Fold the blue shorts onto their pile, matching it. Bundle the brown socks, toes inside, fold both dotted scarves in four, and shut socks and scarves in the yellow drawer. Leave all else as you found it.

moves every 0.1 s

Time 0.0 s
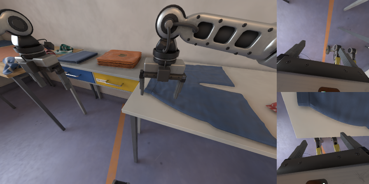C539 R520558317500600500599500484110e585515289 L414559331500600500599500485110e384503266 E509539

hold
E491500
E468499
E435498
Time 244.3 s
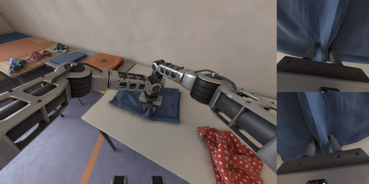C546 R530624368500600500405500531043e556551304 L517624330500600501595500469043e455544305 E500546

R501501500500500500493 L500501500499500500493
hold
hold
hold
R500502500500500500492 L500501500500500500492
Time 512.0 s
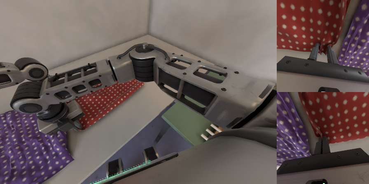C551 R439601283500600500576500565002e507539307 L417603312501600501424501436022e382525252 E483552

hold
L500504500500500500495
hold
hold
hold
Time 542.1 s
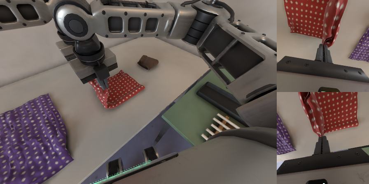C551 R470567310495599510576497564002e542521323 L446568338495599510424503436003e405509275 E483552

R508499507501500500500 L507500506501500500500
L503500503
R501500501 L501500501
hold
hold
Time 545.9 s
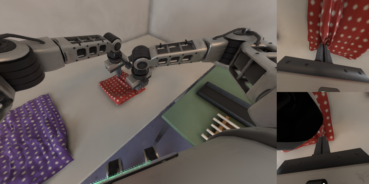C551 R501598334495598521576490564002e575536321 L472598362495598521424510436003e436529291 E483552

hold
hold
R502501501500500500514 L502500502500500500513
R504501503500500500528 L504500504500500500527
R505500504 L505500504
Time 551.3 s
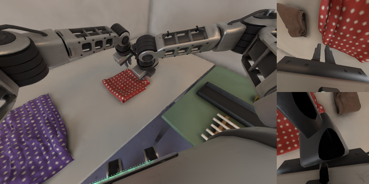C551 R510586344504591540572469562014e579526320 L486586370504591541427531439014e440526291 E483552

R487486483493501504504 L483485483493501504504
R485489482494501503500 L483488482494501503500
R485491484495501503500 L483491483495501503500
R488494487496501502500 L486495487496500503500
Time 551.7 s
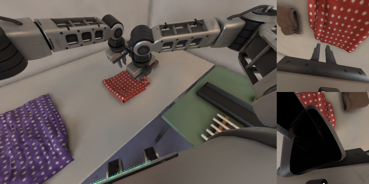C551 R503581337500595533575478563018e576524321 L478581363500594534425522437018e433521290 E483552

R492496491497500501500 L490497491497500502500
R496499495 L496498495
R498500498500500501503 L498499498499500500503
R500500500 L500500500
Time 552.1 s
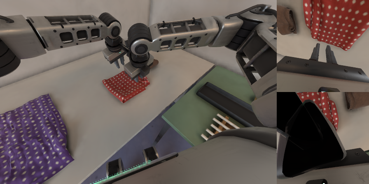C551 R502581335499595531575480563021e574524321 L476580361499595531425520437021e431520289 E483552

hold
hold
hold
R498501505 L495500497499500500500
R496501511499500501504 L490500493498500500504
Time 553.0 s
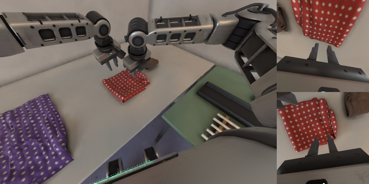C551 R498580345496596528575485564028e572523322 L466579354499597526425516436028e421516286 E483552

R490502531497500503500 L470498478493500500500
R490501531498500504504 L469497479493501500504e475494488
R490502530498500504500 L469499478493501501500e476495487
R490502531498500503504 L470499478494500501504e477496486
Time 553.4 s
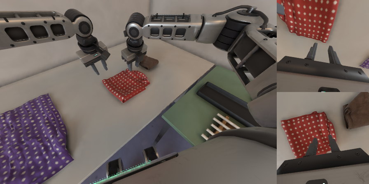C551 R494582359491597524576491564036e568525323 L453579345498599516424509436036e410516280 E483552

R490503531498500503500 L470500479494500501500e478499485
R490502530498500503503 L469498480494500501503e480498485
R491501527498500503500 L473498481494501500500e483497486
R492501522498500503500 L478498484495501500500
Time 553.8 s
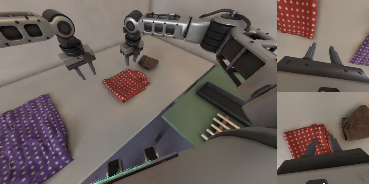C551 R490582372487597520576497565043e559527324 L441578336498600508424503435043e401514273 E483552

R495501516 L484499489497500500500
R497501511499500501500 L489500492498500501500
R498500506500500501500
L499500499499500500500
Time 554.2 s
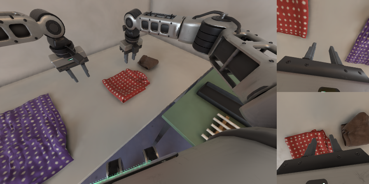C551 R488583377485597518576500565043e555528324 L435578332497600504423501436043e397514270 E483552

L500500500
hold
R501500499500500500506 L500500500
R504502496499500499500
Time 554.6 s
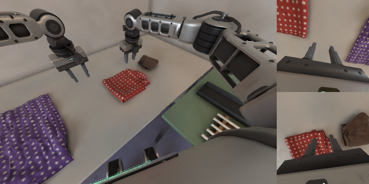C551 R488583377484597519576500565043e555528324 L435578332497600504424500436043e397514270 E483552

R507506491498500498519
R511511486496500497500
R514516483494500496529
R512521485494500495500
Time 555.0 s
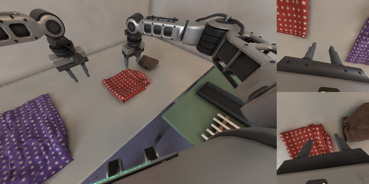C551 R492586372488598514576500565072e559530324 L435578332497600504424500436043e397514270 E483552

R508524489495500495500
R505524494496500497500
R503522497498500498500
R501518499
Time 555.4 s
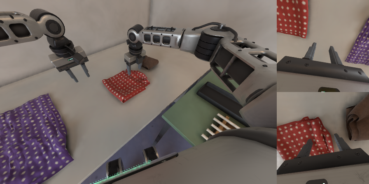C551 R495597368494600508576500565072e558534324 L435578332497600504424500436043e397514270 E483552

R500513499
R500506500
hold
hold
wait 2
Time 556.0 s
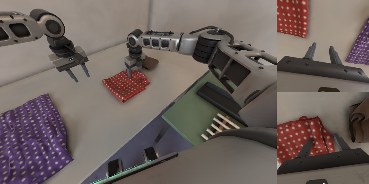C551 R495601368494600508576500565072e558536324 L435578332497600504424500436043e397514270 E483552

R500500500499500500488
hold
hold
hold
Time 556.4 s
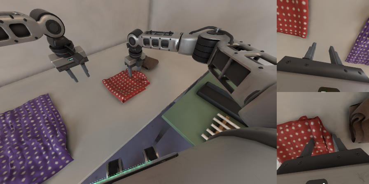C551 R495600368494600507576500565060e558536324 L435578332497600504424500436043e397514270 E483552

R500500500500500500490
R500500500500500500490
R500500500500500500497
hold
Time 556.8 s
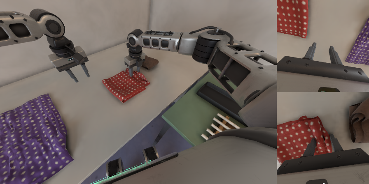C551 R495600368494600507576500565047e558536324 L435578332497600504424500436043e397514270 E483552

hold
hold
R500500500500500500490
hold
R499500500500500500497
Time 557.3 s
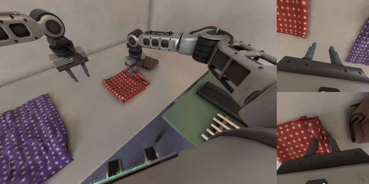C551 R495600368494600507576500565034e558536324 L435578332497600504424500436043e397514270 E483552

hold
hold
hold
R500500500500500500490
hold
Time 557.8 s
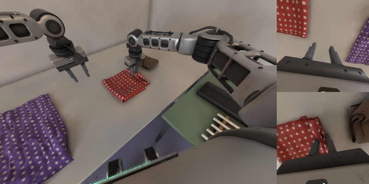C551 R495600368494600507576500565024e557536324 L435578332497600504424500436043e397514270 E483552

R500500499
hold
R500500500501500500490
R500500500500500500490
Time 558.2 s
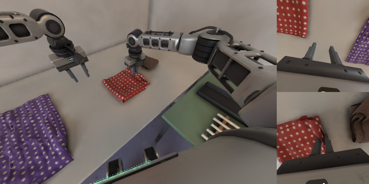C551 R495600368494600507576500565014e558536324 L435578332497600504424500436043e397514270 E483552

R500500500500500500497
hold
hold
hold
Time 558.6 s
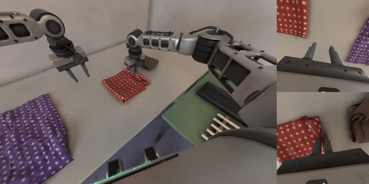C551 R495601368494600507576500565011e558536324 L435578332497600504424500436043e397514270 E483552

R500500500500500500494
R500500500500500500494
hold
hold
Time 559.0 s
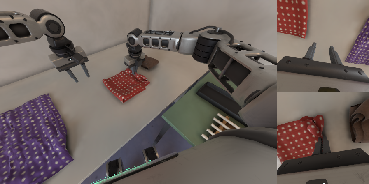C551 R495600368493599508576500565004e558536324 L435578332497600504424500436043e397514271 E483552

hold
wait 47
R500499499
R499494497
R496487495
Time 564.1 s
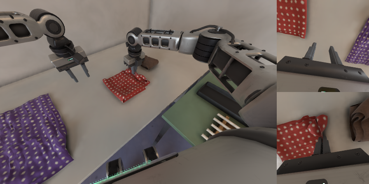C551 R494598367494600507576500565003e558535324 L435578332497600504424500436043e397514270 E483552

R494481494e499487501
R492479492
R490480490
R487482488
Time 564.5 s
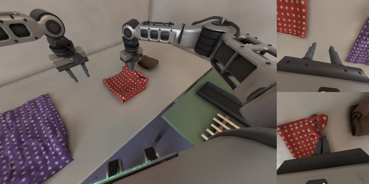C551 R490589363494600507576500565003e557531324 L435578332497600504424500436043e397514270 E483552

R485483487499500499500
R484486485
R483487485
R484490485499500500500
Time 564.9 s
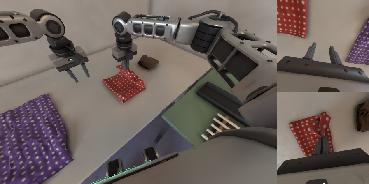C551 R483583357495600507576500565003e553528324 L435578332497600504424500436043e397514270 E483552

R486493487
R489496490
R492497493
R496499496
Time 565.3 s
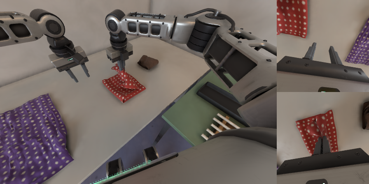C551 R479581353495600506576500565003e550527324 L435578332497600504424500436043e397514270 E483552

hold
R500500500
R500500500
hold
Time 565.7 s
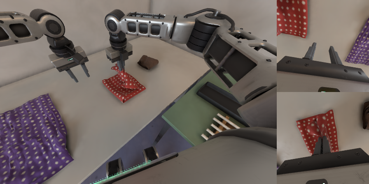C551 R479581353495600506576500565003e549527324 L435578332497600504424500436043e397514270 E483552

hold
hold
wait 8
R502500502499500500500
R505500505499500501500
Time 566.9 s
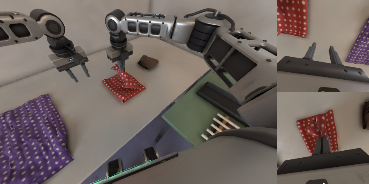C551 R480581353495600505576501565003e550527324 L435578332497600504424500436043e397514270 E483552

R509501508498500502500
R511502510497500503500
R513503512497500504500
R513504512496500505500e513502500
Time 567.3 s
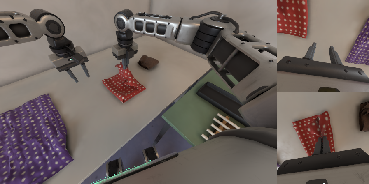C551 R484582357491600502576506565003e554529324 L435578332497600504424500436043e397514270 E483552

R514506512496501505500
R513506512497500504500
R512507511496500504500
R511508510496500505500
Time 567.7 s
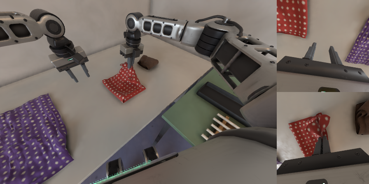C551 R490585363483598495575516564003e558531324 L435578332497600504424500436043e397514270 E483552

R511509510496500506500
R510511510495500506500
R509514509495500505500
R509515508496500505500
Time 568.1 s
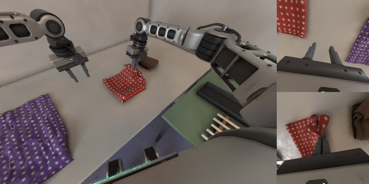C551 R494590366476596489574526562003e560535324 L435578332497600504424500436043e397514270 E483552

R508513507497500504500
R506512506497500504500
R503509505497500503500
R503507503498500502500
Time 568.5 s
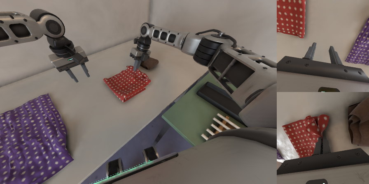C551 R497595369470594484572534561003e560539323 L435578332497600504424500436043e397514270 E483552

hold
hold
hold
hold
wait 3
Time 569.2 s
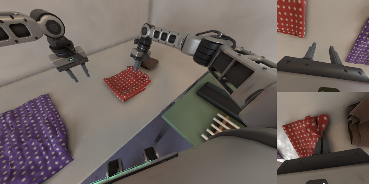C551 R497596369469594484572534561003e560539323 L435578332497600504424500436043e397514270 E483552

R500500500500500500496 L500500500500497500503
R500501500500500500506 L500500500500494500506
L501500500500490500500
R500501501500500500509 L502501500500487499504
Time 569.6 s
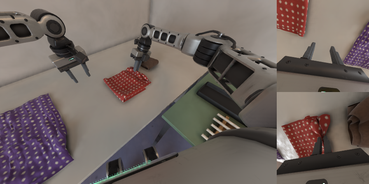C551 R497596369469594484572534561015e560539323 L436578332497600504431501427053e398514271 E483552

R500501501 L502501500500484499500
R501501500500500500506 L503501500500483499504
R501501500 L505501499500483499500
R501500501500500500506 L506502499500482499504
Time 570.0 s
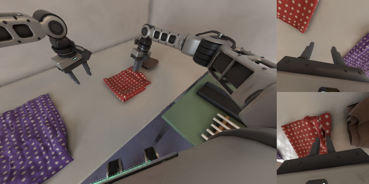C551 R497596370469594484572534561027e560540323 L437578332498600503452502412061e398515271 E483552

R501500501 L506502500500482499500e503497502
R502499502500500500503 L506502500500482500507e504495502
R503498502 L509503501501482500500
R503496503500500499500 L514504502500482499507
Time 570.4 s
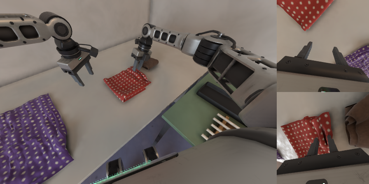C551 R498596370469594484572534561029e560539323 L441579332498600503477502403075e400514273 E483552

R504493504500500498500 L518505503500482499500
R506491505501500498505 L521506505500482499507
R506489505 L524506506500482499500
R506489505500500499503 L525506506500482499507
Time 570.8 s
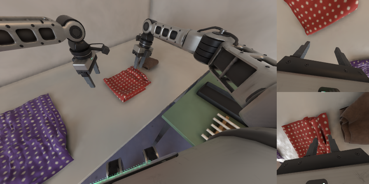C551 R500592372472595485573532561037e560537323 L450582335498600502505502400089e405515277 E483552

R506489505500500498500 L525507506500482499500
R504489504501500498503 L523507506500482499506e518501511
R503492503501499499500 L520506505500482499500e516500509
R503495502501497499506 L516505505500483499500e513501507
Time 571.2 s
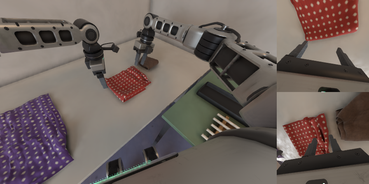C551 R502588374474595485573530562047e559535324 L460585337499600502531502405095e413516282 E483552

R502496501502491499500 L512505504500488499500
R501497500503484499507 L510505504500493499500
R501498499504481500500 L510505503500496499500
R501499499504481500506 L510504503500496500500
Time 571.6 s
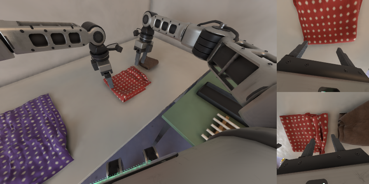C551 R503587374478596484556526578060e557534324 L464587338500600502541501409095e417517284 E483552

R502499499504481500500 L509504503500496500500
R501498499504481499506 L508505504500496499500
R501498499504481499500e496495501 L509505503500496499500
R501499499504481500506 L509504503501496499500
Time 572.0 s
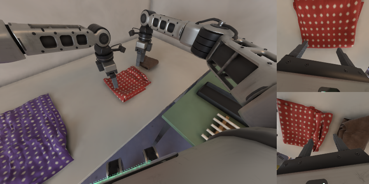C551 R503586374483597484532520593072e556533324 L468589340501600502547501412095e421519286 E483552

R502499499504481500500 L508504503501496499500
R502498499504481499506 L507505503500496499500
R502498498504481499500 L507505503500496499500
R502499498504482500506 L507504503500496500500
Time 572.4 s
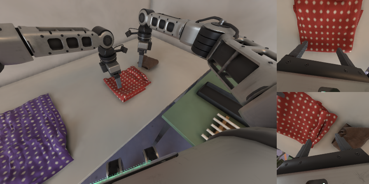C551 R504585373488598486504514599084e556532324 L471591341502600502553501415095e423521287 E483552

R502500498503482500500 L507503502500496500500
R502500498503481500506 L506504502500495499500
R501500497504481499500e505495499 L504504502500495499500
R501499497504481499506 L505504502500496499500
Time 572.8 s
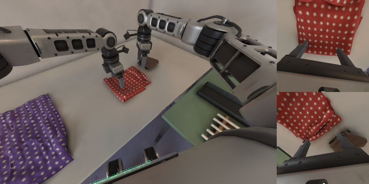C551 R505585372492599489476509597096e557531324 L474592342503600502558500419095e425522288 E483552

R501499497504481500500 L505504501501496499500
R502499498504481500506 L503504501501496499500
R502499497504482500500 L502503501500496500500
R501499497504482500505 L502503501500496500500
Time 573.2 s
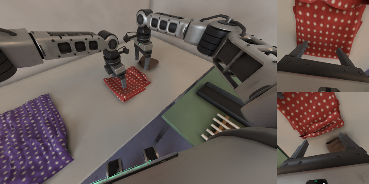C551 R506585371495600493450503586107e560531324 L475594343503600503563500422095e426523288 E483552

R501500497503484500500 L502503501500496499500
R500500497503486499500 L501503501500497499500
R500500498502490499500 L501502500500498500500
R500500499501493500500 L501501500500498500500
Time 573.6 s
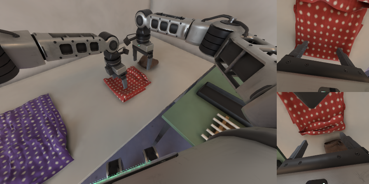C551 R506585370497600496435501576106e561530324 L476595343504600503566500425095e427524288 E483552

L500500500
hold
hold
hold
L500513500e502502500
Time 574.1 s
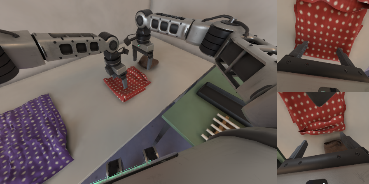C551 R506585370497600496433501574106e562531324 L476595343504600503567500426095e427524288 E483552

L498523498
L489518491
L479507482
L471501476
